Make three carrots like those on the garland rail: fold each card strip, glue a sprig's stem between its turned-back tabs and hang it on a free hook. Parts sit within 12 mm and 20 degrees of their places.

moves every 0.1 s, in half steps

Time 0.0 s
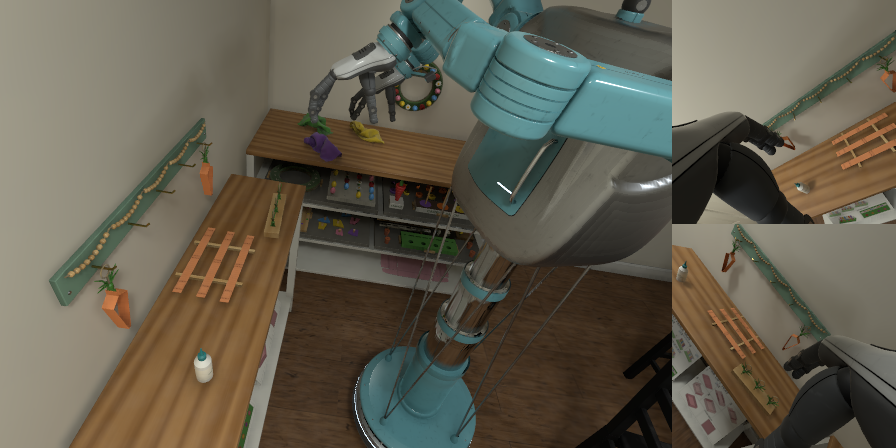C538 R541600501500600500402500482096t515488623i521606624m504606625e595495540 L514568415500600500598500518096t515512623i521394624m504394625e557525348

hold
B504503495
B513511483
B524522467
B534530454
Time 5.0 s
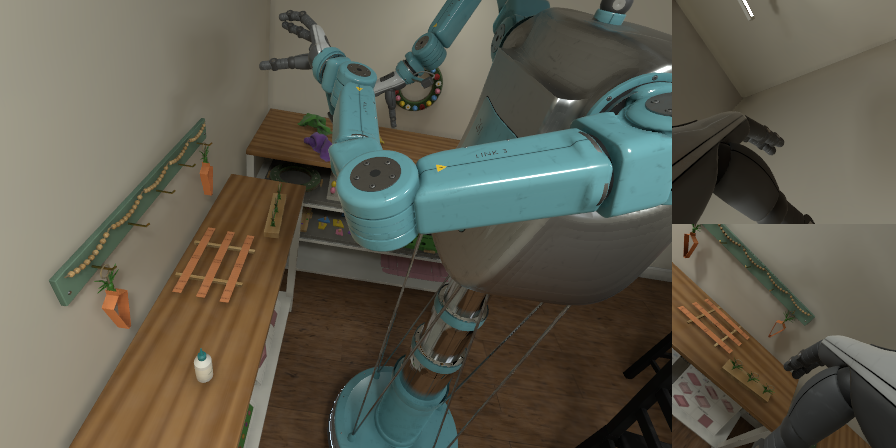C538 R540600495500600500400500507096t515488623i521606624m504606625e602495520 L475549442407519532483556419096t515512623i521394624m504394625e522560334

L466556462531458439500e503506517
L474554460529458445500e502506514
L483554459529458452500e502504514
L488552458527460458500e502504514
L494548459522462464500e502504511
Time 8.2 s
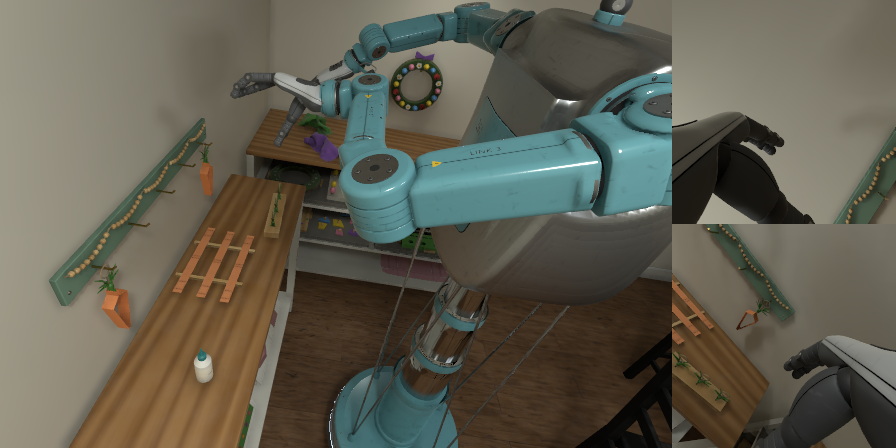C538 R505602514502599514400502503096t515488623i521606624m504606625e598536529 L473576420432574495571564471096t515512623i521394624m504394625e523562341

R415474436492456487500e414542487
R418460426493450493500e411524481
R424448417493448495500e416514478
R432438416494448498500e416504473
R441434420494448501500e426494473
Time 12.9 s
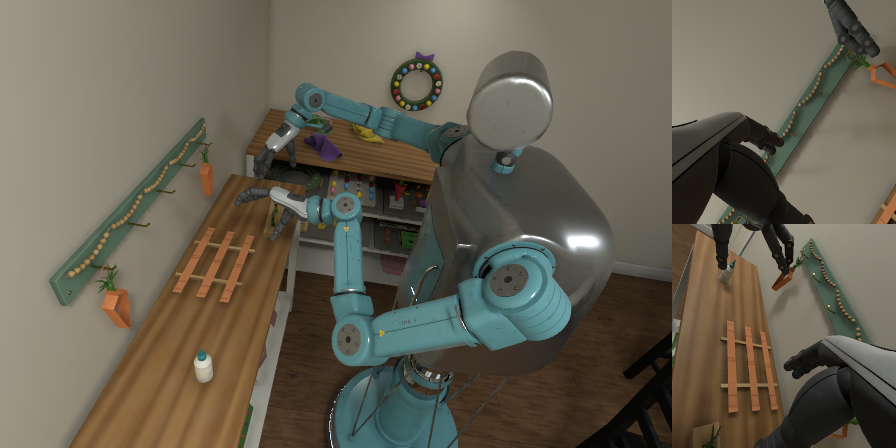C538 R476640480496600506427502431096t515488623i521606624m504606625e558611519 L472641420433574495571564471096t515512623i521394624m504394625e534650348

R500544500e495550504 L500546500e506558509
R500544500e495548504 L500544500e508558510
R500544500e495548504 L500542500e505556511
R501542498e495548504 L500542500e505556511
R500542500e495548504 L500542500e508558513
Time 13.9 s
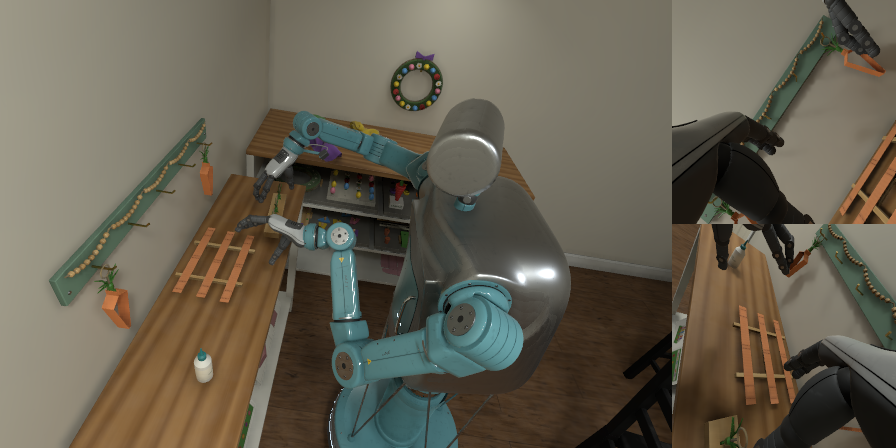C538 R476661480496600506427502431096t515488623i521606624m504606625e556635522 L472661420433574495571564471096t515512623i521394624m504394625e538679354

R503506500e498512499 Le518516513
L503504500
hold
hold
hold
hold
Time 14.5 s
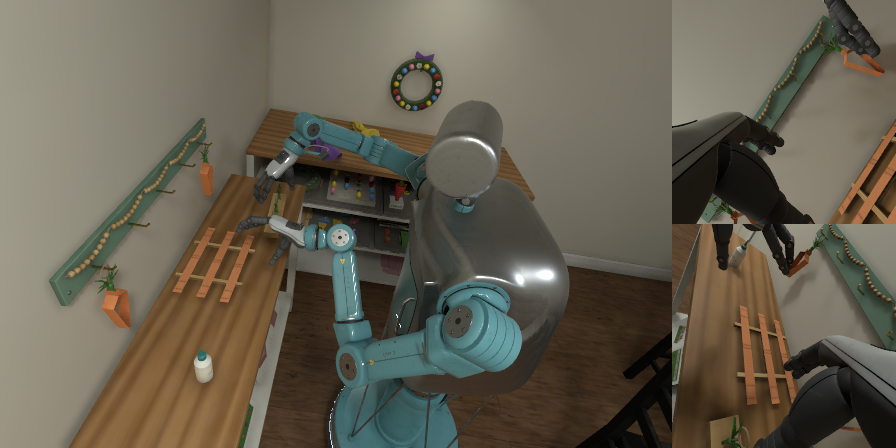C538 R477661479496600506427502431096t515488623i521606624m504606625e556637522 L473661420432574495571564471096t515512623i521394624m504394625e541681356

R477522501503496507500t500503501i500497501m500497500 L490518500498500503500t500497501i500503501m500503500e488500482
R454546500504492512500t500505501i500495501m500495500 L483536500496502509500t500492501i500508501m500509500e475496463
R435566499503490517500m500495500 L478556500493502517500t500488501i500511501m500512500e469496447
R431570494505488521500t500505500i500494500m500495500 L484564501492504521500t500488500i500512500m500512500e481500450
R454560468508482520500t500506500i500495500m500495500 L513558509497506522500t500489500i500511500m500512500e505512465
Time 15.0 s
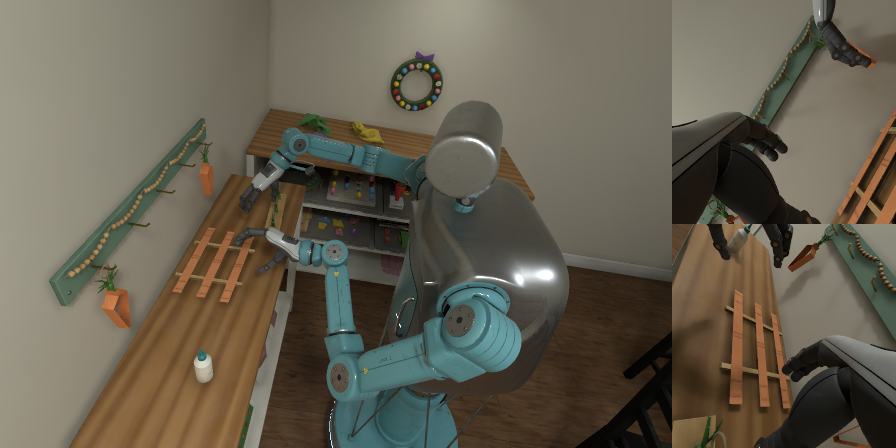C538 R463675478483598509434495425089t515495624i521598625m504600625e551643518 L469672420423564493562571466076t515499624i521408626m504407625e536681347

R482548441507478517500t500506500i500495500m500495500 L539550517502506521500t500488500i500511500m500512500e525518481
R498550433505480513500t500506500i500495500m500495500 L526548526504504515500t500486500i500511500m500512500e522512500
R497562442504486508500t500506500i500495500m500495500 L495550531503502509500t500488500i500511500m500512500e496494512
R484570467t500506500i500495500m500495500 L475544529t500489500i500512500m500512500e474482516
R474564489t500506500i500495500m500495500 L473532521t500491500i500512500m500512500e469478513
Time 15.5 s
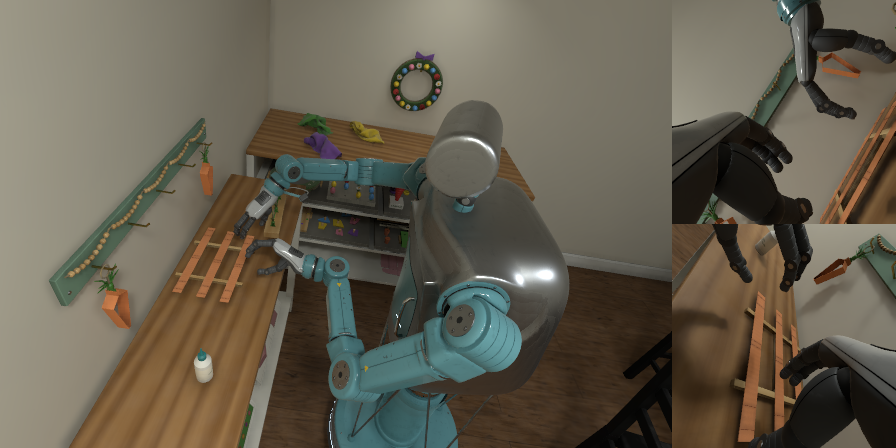C538 R460690466475596510444494417072t515504624i521590625m504592625e548652512 L470684427417556497554578467040t515481625i521426626m504426625e537682347

R480540501t500506500i500495500m500495500 L483516510t500491500i500506500m500505500e480486508
Rt500505500i500495500m500495500 Lt500497500i500505500m500504500
Rt500505500i500495500m500495500 Lt500497500m500502500
Rt500505500i500495500m500495500 Lt500494498i500506498m500504499
Rt500505500i500495500m500495500 Lt500498500i500501500m500501500
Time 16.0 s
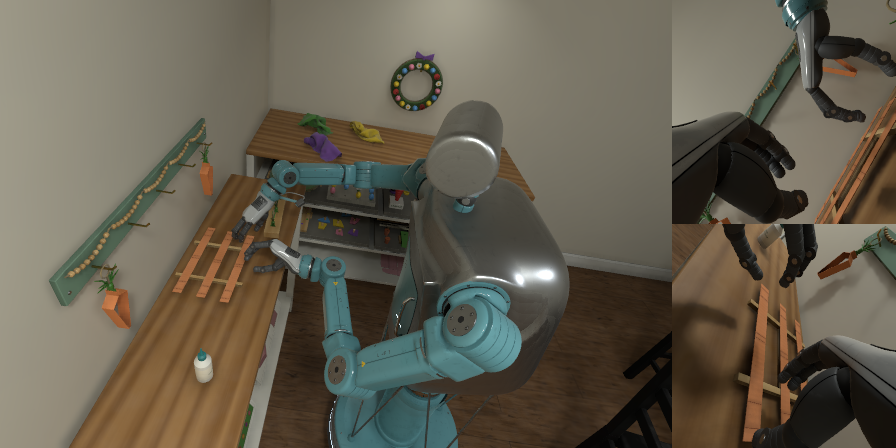C538 R458693466474596510444494417056t515512624i521582625m504584625e547654510 L469685428417556497554577467023t515472624i521435625m504433625e534680348

Rt500504500i500495500m500495500 Li500499500
Rt500504500i500495500m500495500
Rt500504500i500495500m500495500
Ri500495500m500495500
Rt500504500i500495500m500495500
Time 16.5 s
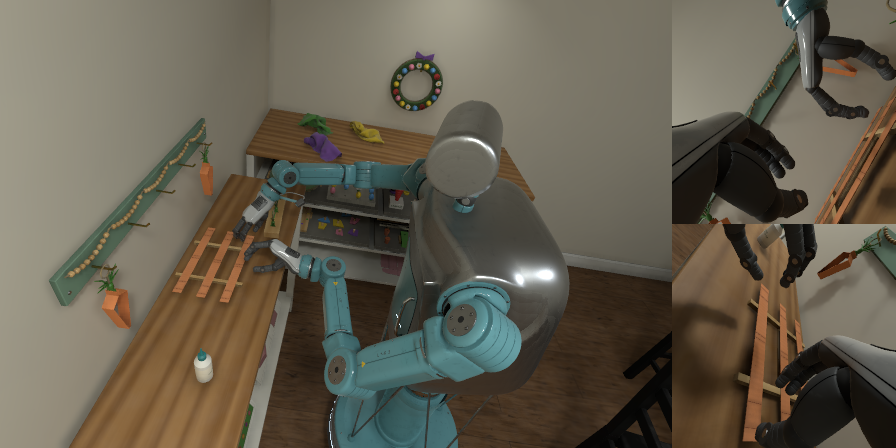C538 R458693466474596510444494417043t515517624i521574625m504577625e547654510 L469685428417556497554577467026t515474625i521433625m504433625e534680348

Ri500495500m500495500
Rt500504500i500495500m500495500
Rt500504500i500495500m500495500
Rt500504500i500495500m500495500
Rt500504500i500495500m500495500
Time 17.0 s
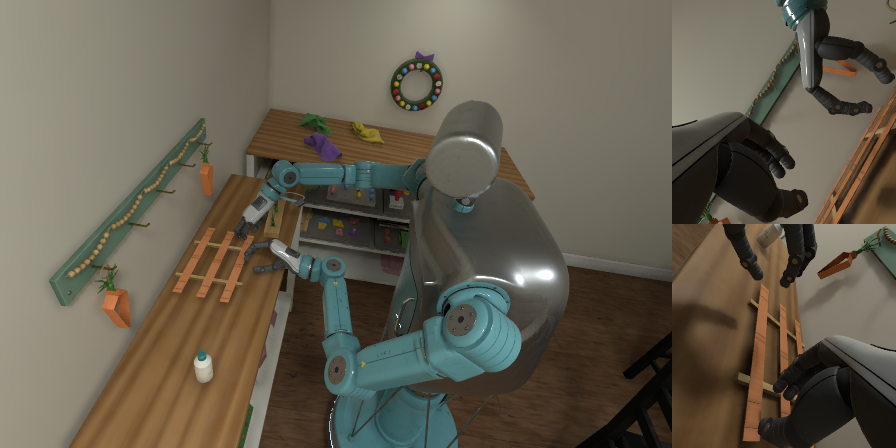C538 R458693466474596510444494417030t515523624i521567625m504569625e547654510 L469685428417556497554577467026t515474625i521433625m504433625e534680348

Rt500504500i500495500m500495500
Rt500504500i500495500m500495500
Rt500504500i500495500m500495500
Rt500504500i500495500m500495500
Rt500505500i500494500m500495500
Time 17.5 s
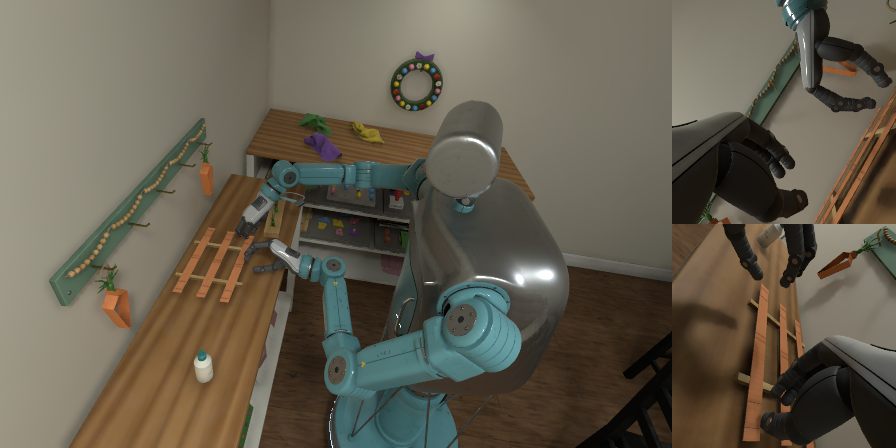C538 R458693466474596510444494417016t516528624i521559626m504561625e547654510 L469685428417556497554577467026t515474625i521433625m504433625e534680348

Rt500505500i500494500m500495500
Rt500505500i500494500m500495500
Rt499505500i500494500m500495500
Rt499505500m500495500
R500502500t500505500m500495500 L500502500
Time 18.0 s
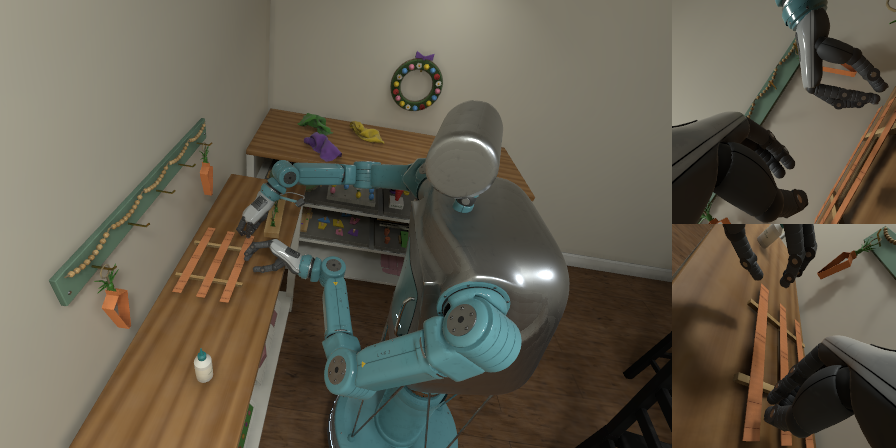C538 R458693466474596510444494417001t515536624i521551626m504553626e547654510 L469685428417556497554577467026t515474625i521433625m504433625e534680348

R498512499499500502500t500505500 L494510501
R497524498t500505500 L488518499e488492496
R494528498t500505500 L486520500499502502500e481488496
R496526499t501510496i500493497m500496498 L485518497e483488496
R498518499t502518492i499487494m500494496 L491512499e491494499
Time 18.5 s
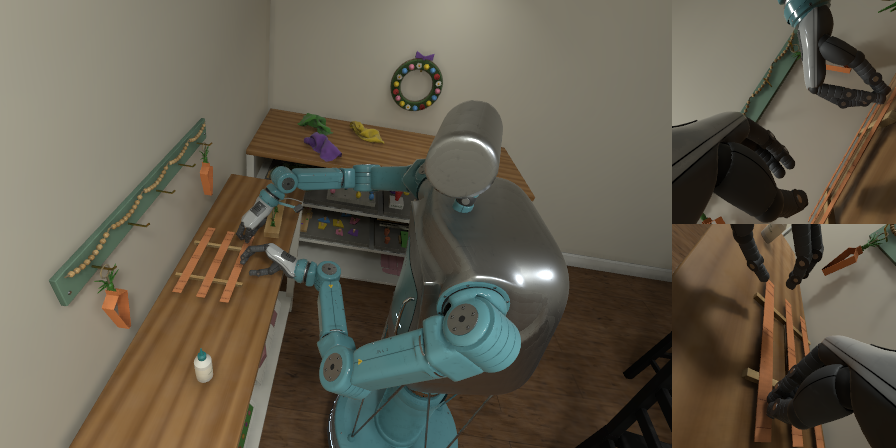C538 R457698466474596510444493418000t515542624i521550626m504549625e547656508 L466689427417556497553578466026t515474625i521433625m504433625e532678347

R500514500t502513495i499490496m500496498
R500512500t501507498i499494498m500498500
R498512499t501501500i499499500m500501501
hold
R500504500t500501499
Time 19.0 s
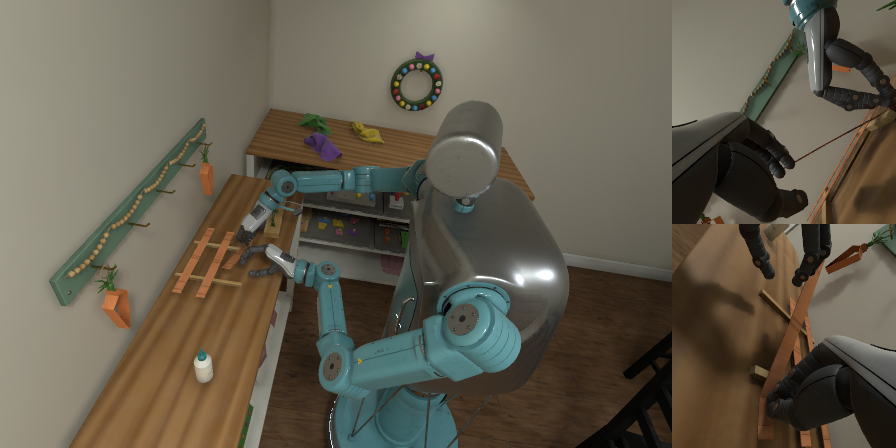C538 R457701465474596509444493417000t515541624i521551626m504550625e547657508 L466690427417556497553578466026t515474625i521433625m504433625e531678347

Ri500498499
hold
Rt501503499m500499500
hold
hold
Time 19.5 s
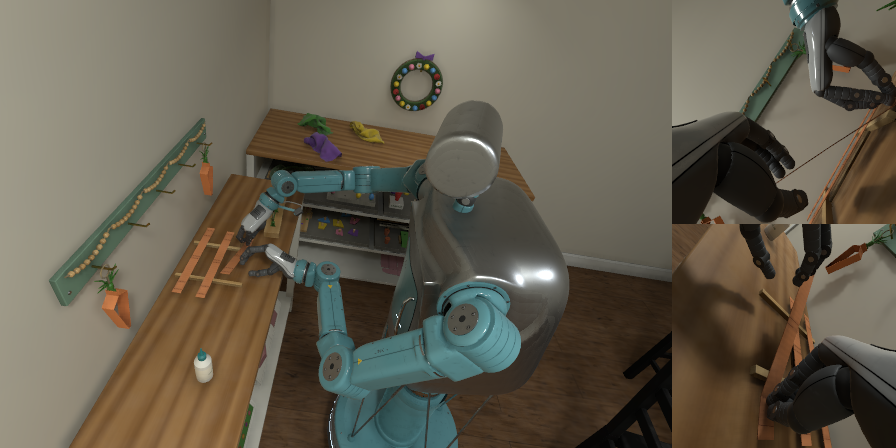C538 R457701465474596510444493417000t514539624i521548625m504549625e547657508 L466690427417556497553577466026t515474625i521433625m504433625e531678347

L485492504496498499500e483484507
Rt501503499 L468486507493498500500e468470512
L461486507493498500500e462464512
L465492505e467466509
L468496504e477476508
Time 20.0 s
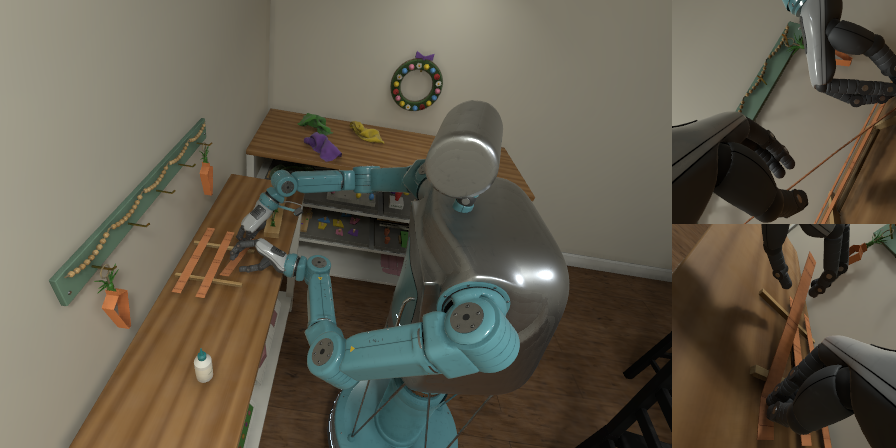C538 R457701465474596510444493418000t514539624i521548625m504549625e547657508 L458687428417556494554576463026t515474625i521433625m504433625e524671350

Ri501502500 L473498503e488486506
L484500501
hold
hold
Lt500497500i500502500m500503500
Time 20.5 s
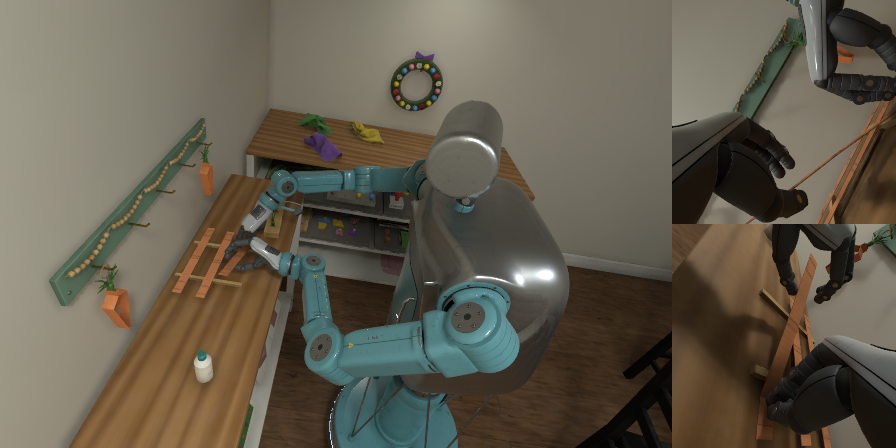C538 R457701465474596510444493417000t514539624i522548625m504549625e547657508 L455687429417556494554576463026t515473625i521433625m504433625e523669351

Lt500495500i500504500m500505500
Lt500495500i500504500m500505500
Lt500495500i500505500m500505500
Lt500499500i500501500m500501500
Lt501490497i500506498m500504498
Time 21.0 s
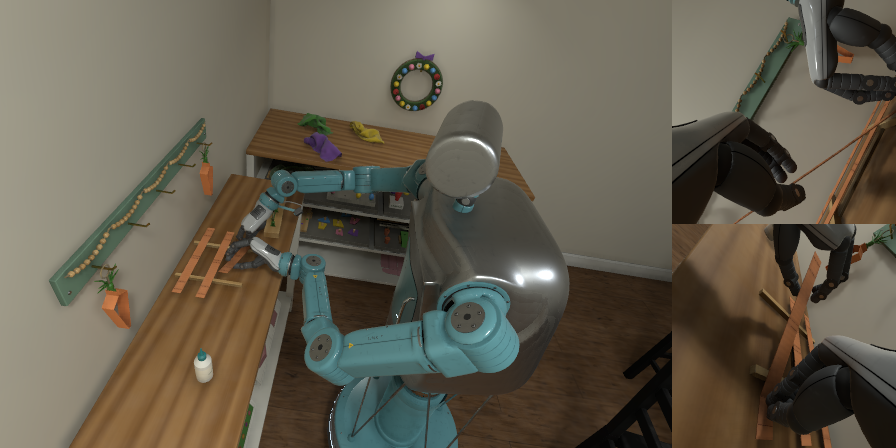C538 R457701465474596510444493417000t514539624i522548625m504549625e547657508 L455687429417556494554576463014t515467624i521438625m504439625e523669351

R500498500 Lt500498500i500502500m500503500
R502490501 Lt499497500i500503500m500504500
R503480500 Li500502501m500503501e491490499
R504472498 L500498500t500497500i500504500m500505500
R504466498t500503498 L500496500t500496500i500504500m500505500e488488499
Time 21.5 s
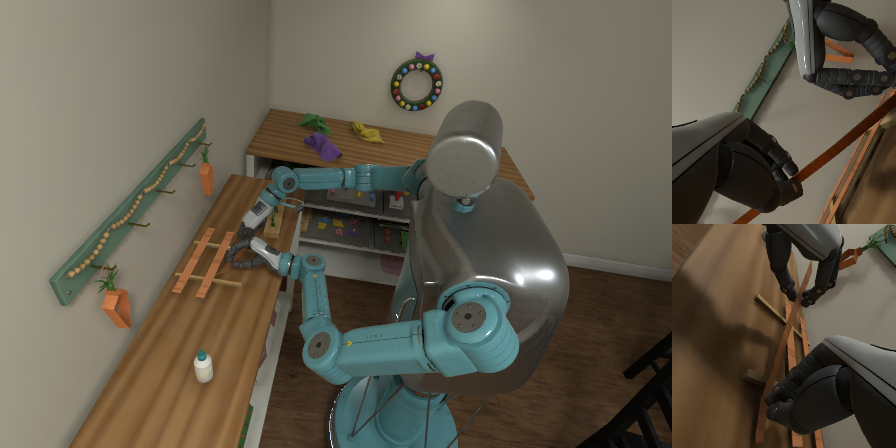C538 R458697465474596510444493417000t514539624i522548625m504549625e548656509 L455687429417556494554576463004t515463624i521443625m504444625e522668351

R504464498 L502496501i500505500m500505500
R504468498 L500492500t500496500i500504500
R503480500i500503500 L500488500t500500499i500504500m500501500
R503488502497498500500 L501480498t502485494i499509496m500505497
R512476511488496499500 L515462493502500501500t504471486i498517491m501510494
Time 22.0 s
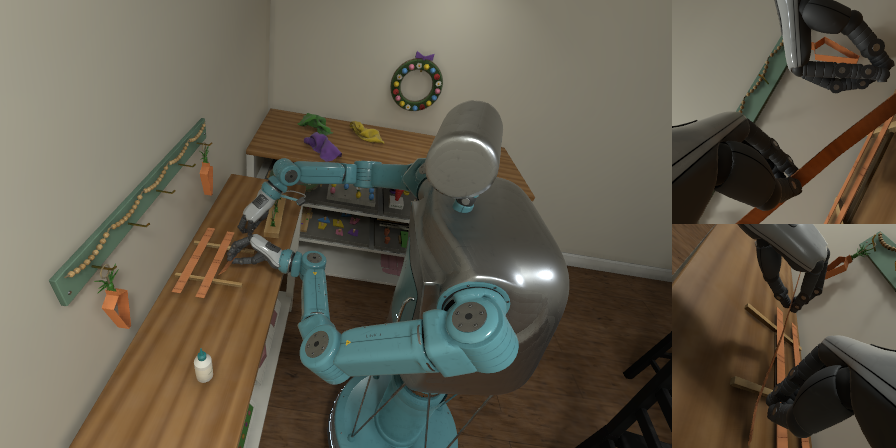C538 R459690465473596508445491417000t514539623i521548625m504549625e547653510 L456683428417556494554576463000t515460624i521448625m504449625e520667350

R522454518478494500500 L528446485508502503500t505462478i498522486m501513492
R530436521470492498500 L530452465520504507500t505464479i496521488
R533428516462490498500 L521472446529506511500t505463479i494518490m500514492e500512430
R530430506461490497500t501501500i501506502m500502500 L511494435535506512500i497521489e505514423
R525434496461490497500t500499500i501508501m500505500 L507504434537506514500t506465480i497522488e513516426
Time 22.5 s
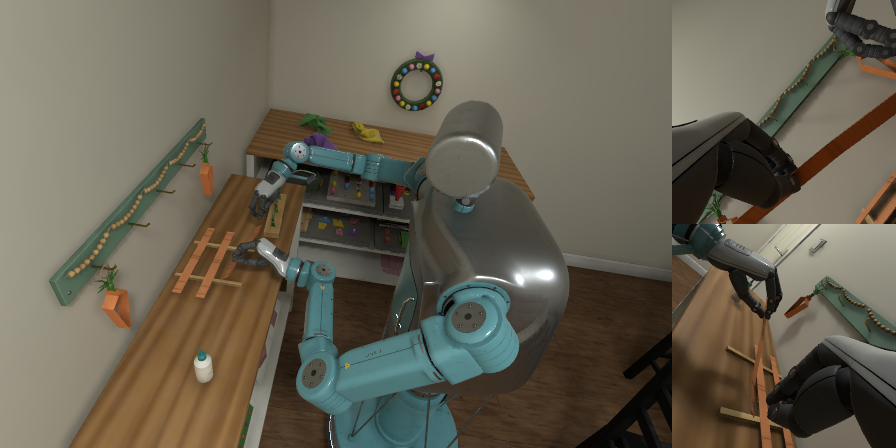C538 R466673468475594477451468419000t514539623i522550626m504550625e555650516 L461675417413549510546586479000t516458623i521448625m507448625e520669336

R521440483461488497500t500495501i501512502m500508501 L506510436537506514500e519516431
R519444472461488497500t500496501i500507500m500506500 L506510436535506512500
R516450460461490497500t501494501i500510500m500507500 L505510437536506511500
R514456449461490497500t501499501i500503499m500502500 L503510436538506512500
R511458439460490499500t501495500i500506499m500505500 L505510437537506514500
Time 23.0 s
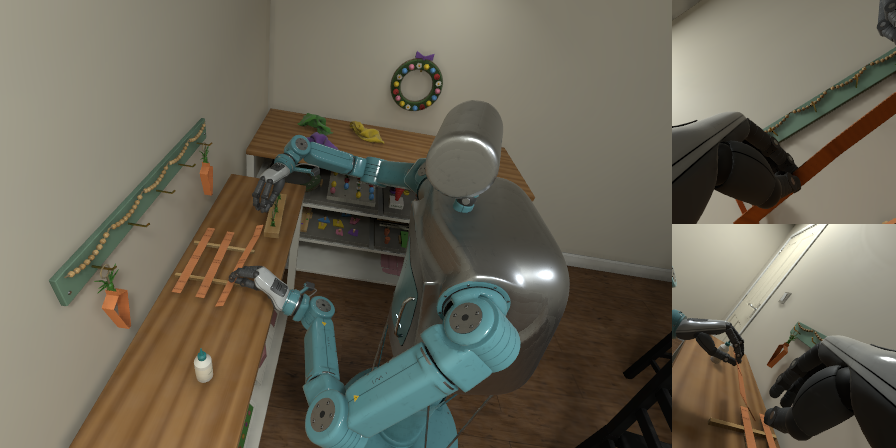C538 R471659457481581444457442431011t514534624i522560626m504559625e555653515 L462677401410533528536593507000t516458623i522448625m507448625e526673319

R508462432460490499500t500498500i500502499m500503500 L505510437537506514500e519502455
R506464429461490497500t500495500i500505500m500506500 L505512437537506514500m498515491e516500460
R505470426462490498500t500498500i500502500m500503500 L502510438535506512500
R503488426471492499500t501497500i499503500m500504500 L503510446532506510500
R498506433481494499500 L504506456526506508500
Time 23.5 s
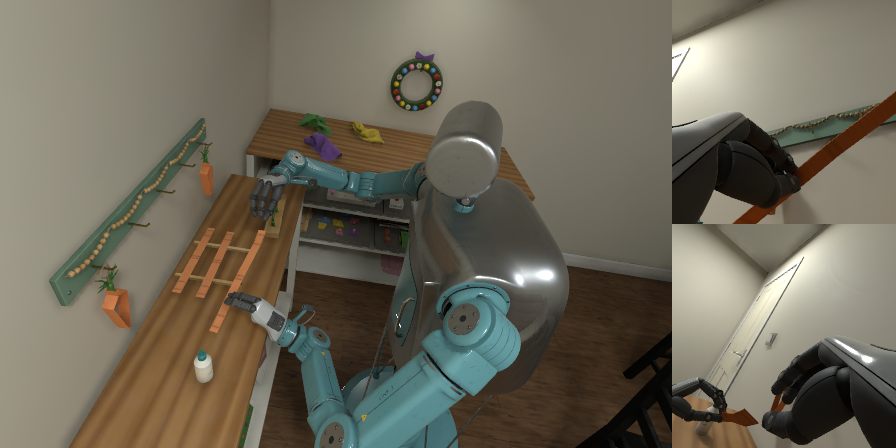C538 R472652437487560421461424449021t515529624i521565626m504565625e551663506 L463678387410513541528590533000t515458623i522448625m505448625e530673309

R498510457 L501504474517502504500
R499508484496500499500 L500502490506500502500
hold
R499500502500500500500
R500500500
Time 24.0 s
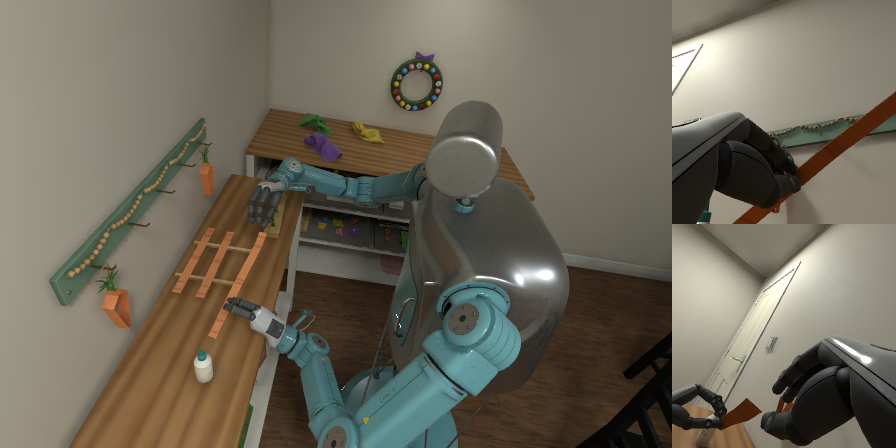C538 R472653433488558419461422450022t515528624i521565625m504566625e550666502 L464679385410510542527589537000t515458623i522448625m505448625e532674308

R507500497500506500500
R522502493499514502500e538504519
R526504487498518503500t500502500i500499500e544506521
R519510479498514503500t500506499i500496499m500498500
R506514475499508502500t500505500i500495500m500495500
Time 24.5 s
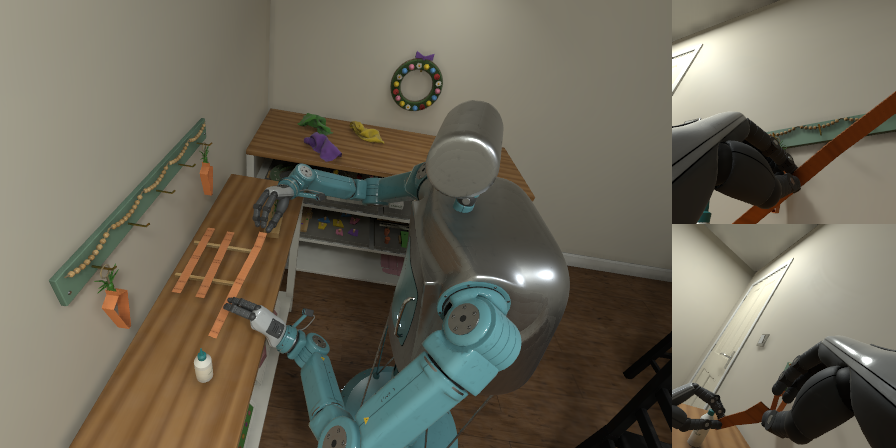C538 R476654430478556420457421456018t515531624i521563625m504565625e557667505 L464679385410510542527589537000t515458623i522448625m505448625e532674308

R498514474
R497512481t500501500i500499500m500499500
Ri500499500m500499500
Rt500502499i500498499
Rt500506499i500495499m500497499
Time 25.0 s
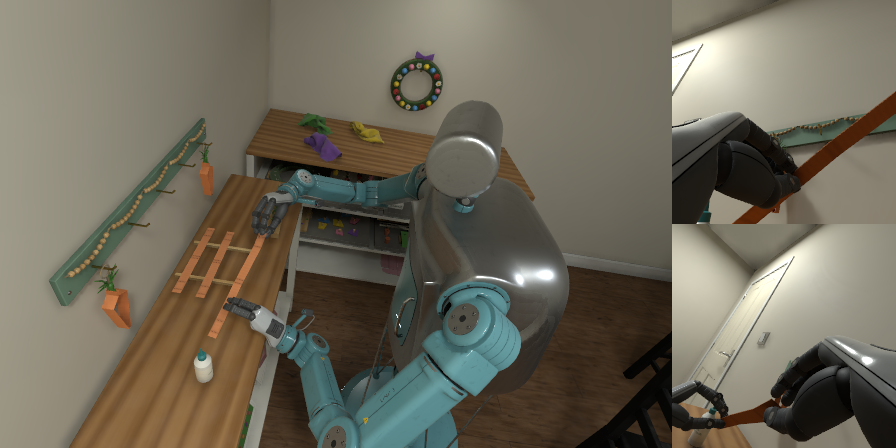C538 R475656427478556420457421456011t516534624i521559625m504561625e557669503 L463679385410510542527589537000t515458623i522448625m505448625e532674308

Rt500503501i500496500m500495500
hold
Rt500502501i500497501m500496501
Rt500504500i500496500m500495500
Rt500505500i500495500m500495500
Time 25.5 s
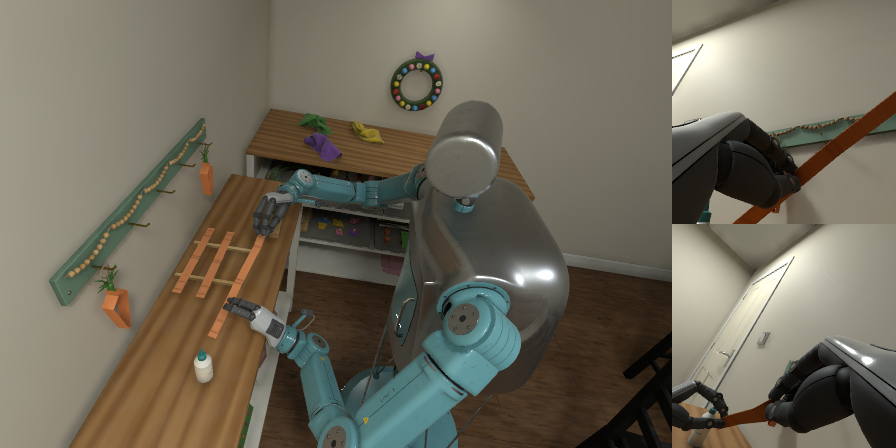C538 R475656427478556420457421456000t516539625i521554626m504554626e557669503 L463679385410510542527589537000t515458623i522448625m505448625e532674308

Rt500501499i500498499m500499499
Rt500505498i500497499m500499499
Rt500509497i500495498m500498499
Rt501511497i500494498m500497499
Rt501509497
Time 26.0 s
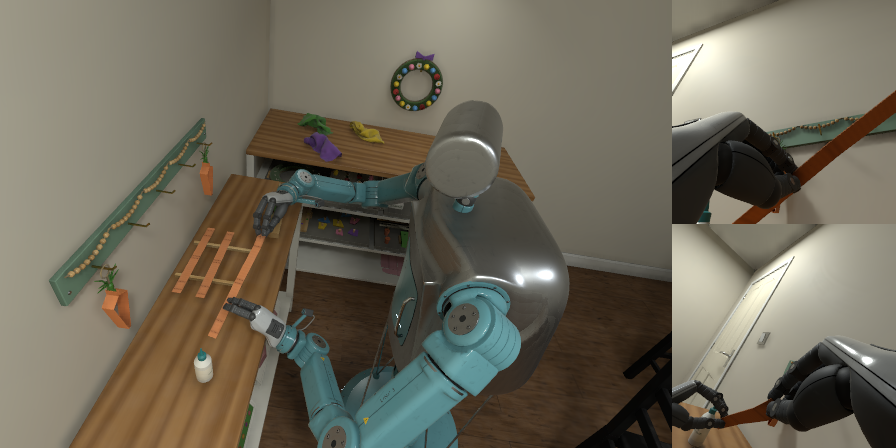C538 R475656427478556420457421456000t516541624i521553625m504553625e557669503 L463679385410510542527589537000t515458623i522448625m505448625e532674308

Rt501509497i499492497m500496498
R502502501
R505510503503498500500 L502500501491502503500
R508520506504496498500 L503500500480502508500
R511532508504496498500 L506500499472504512500
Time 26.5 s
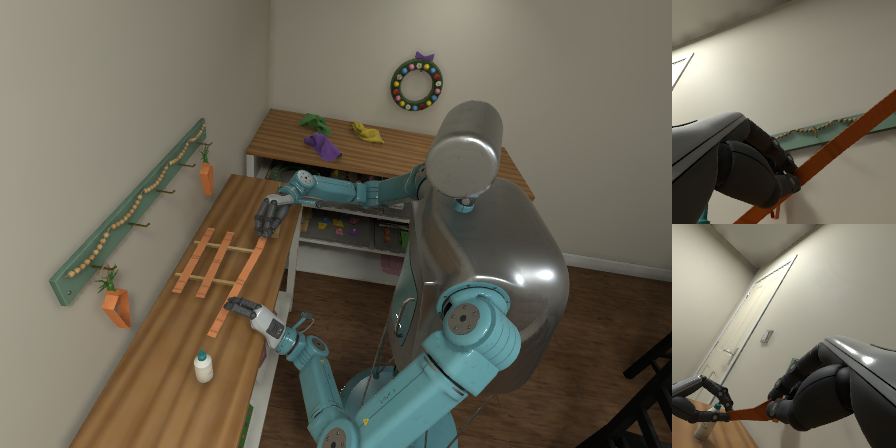C538 R476659428480558421457422454000t516541624i521553625m504553625e558669504 L464679385410510542524593529000t515458623i522448625m505448625e531673307

R513538509501496498500 L508502499468506514500
R514542508501494498500 L508500499465506515500
R512540504 L508500499465506515500
R508534499500496500500 L506500499467506516500e489474478
R504522491499496502500 L507500500467506516500
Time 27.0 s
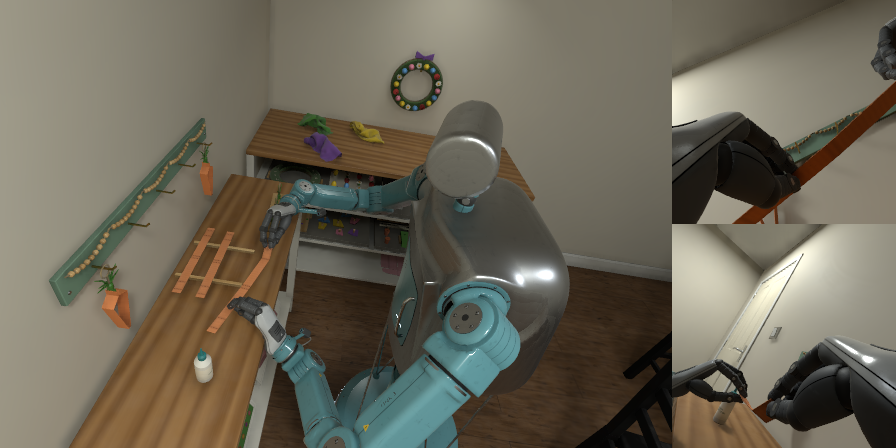C538 R479668429483558421458423452000t516541624i521552625m504553625e561672502 L466679384411511543513599501000t515458623i522448625m504448625e530668301

R497510483502496501500 L506500499465506515500
R493502475506494499500 L508500499466506513500
R491500472513492495500 L508500499466506513500
R492502473522490493500 L508500499465506515500t506466481i497523487m501516490
R494506474526490494500 L506500499465506515500
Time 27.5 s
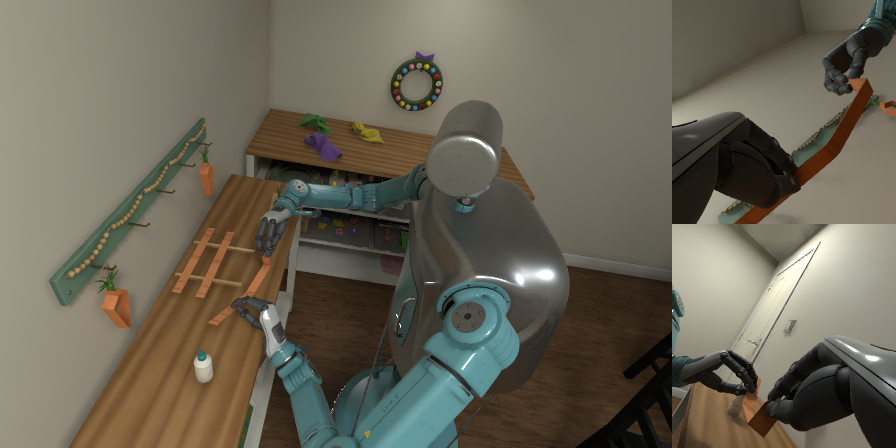C538 R478670423489565425460428443000t516541624i521552625m504553625e555670500 L468679384411513544499595470000t515458623i522448625m504448625e528661294

R495508472526490494500 L506500499465506515500
R495510472526490494500 L508500499465506515500
R498510472526492494500e457468499 L508500499465506515500
R498512472526492494500 L507498500467506516500
R499512473526492494500 L506500499468504514500e494470481
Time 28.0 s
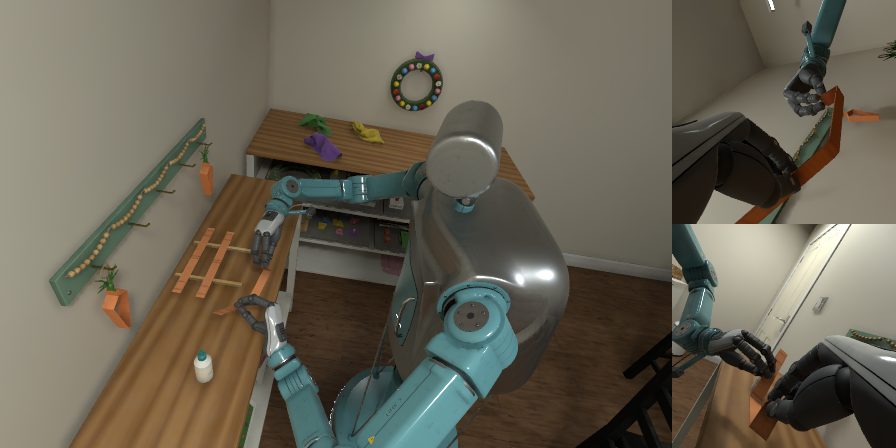C538 R478674416500583444462448423000t516541624i521552625m504553625e544662500 L470679384412514545483579441000t515458623i521448625m503449625e528655289

R498512472526492494500 L507500500466504513500
R499512470528492495500 L508500499465506515500
R499512470527492497500 L508500499465506515500
R500510468527494497500 L507500497466506513500
R499510473522494496500 L506500499470504511500
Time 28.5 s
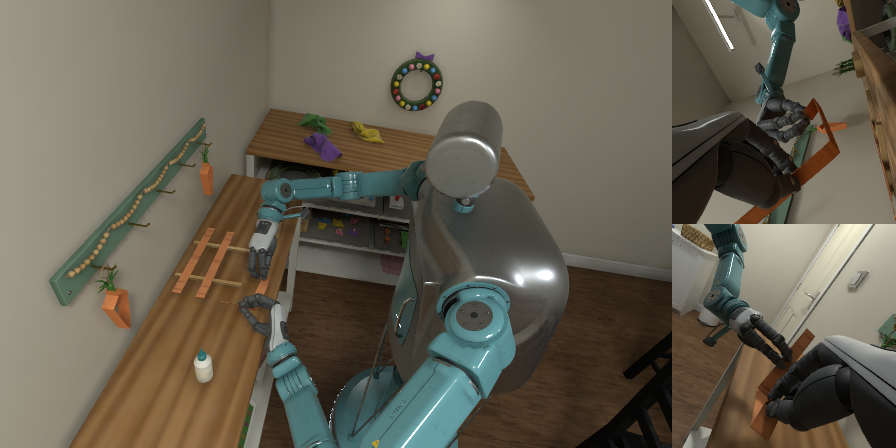C538 R478677410506593464466468412000t516541624i521552625m504553625e533657494 L472679383412516544472557423000t515458623i521448625m503449625e528648284

R500508478519496497500 L504500501476504510500
R501504488511498498500
R501500496 L500500500496502502500
hold
hold
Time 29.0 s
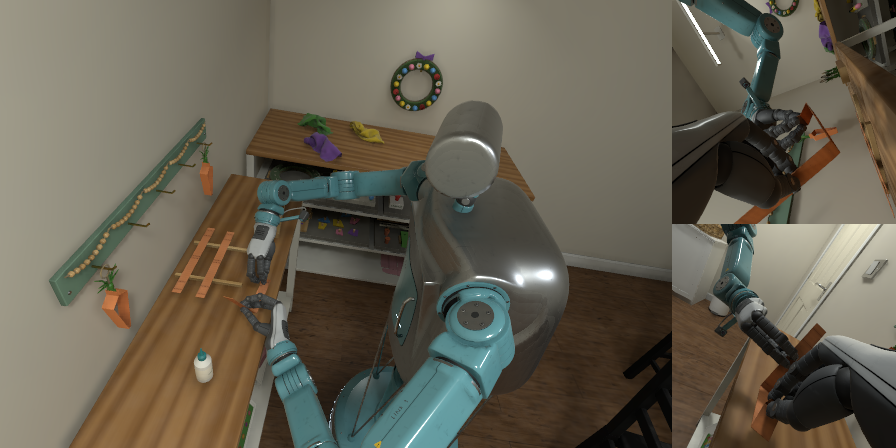C538 R478678407509596472467476409000t516541624i521552625m504553625e529654491 L472679383412516544467547418000t515458623i521448625m503449625e528645282

L500500500500498500500
hold
hold
hold
R495480504 L500498507499500502500
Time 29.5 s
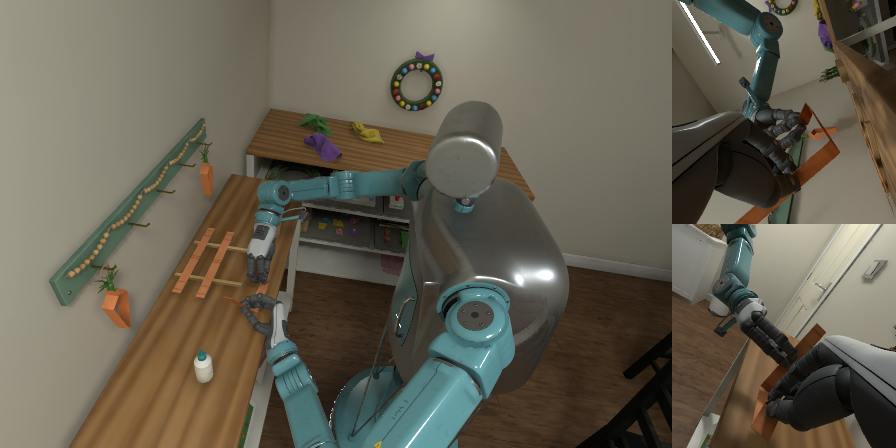C538 R478678407509596472467476409000t516541624i521552625m504553625e529655491 L472679383411516544468546417000t515458623i521448625m503449625e528646282

R489458505499500502500 L500496514498500503500
R485446507499500504500 L498494520494500505500
R488450511497500505500 L497494522493502507500
R493460527484502509500 L498494528493502507500
R501476547472504515500 L498494530493500507500
